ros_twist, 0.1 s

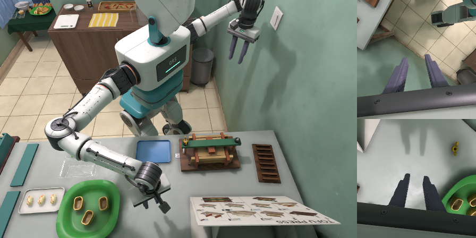R 439 -468 905, -3 -6 -100, -38 -92 7, 32. L 340 240 1111, 0 0 -100, -100 2 0, 41. Base. Camera 635 -567 1712, -37 47 -80, 77 64 2

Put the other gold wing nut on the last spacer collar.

right_twist: {linear: {x: 0.044, y: -0.215, z: -0.060}, angular: {x: -0.06, y: 0.04, z: 0.80}}
right_gripper: {position: 0.032}
left_twist: {linear: {x: 0.000, y: 0.000, z: 0.000}, angular: {x: 0.00, y: 0.00, z: 0.00}}
left_gripper: {position: 0.041}
cmd_vel: {linear: {x: 0.000, y: 0.000}, angular: {z: 0.00}}
